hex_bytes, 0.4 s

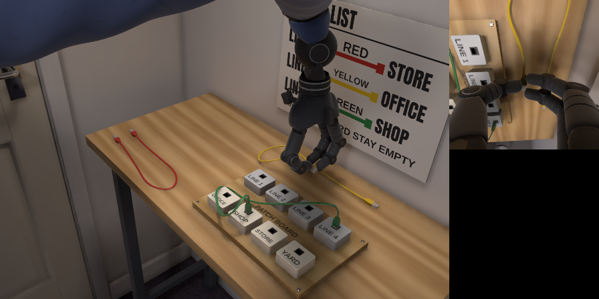R 191 546 755, 8 100 -5, 83 -4 56, 4, tips 0 -15 159, 15 12 160, -15 12 160. Base. Camera 605, 0 55 83, 100 -1 0

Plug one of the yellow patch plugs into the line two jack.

B246F47AB8558AA739FFF800800800800800800800800800800800800
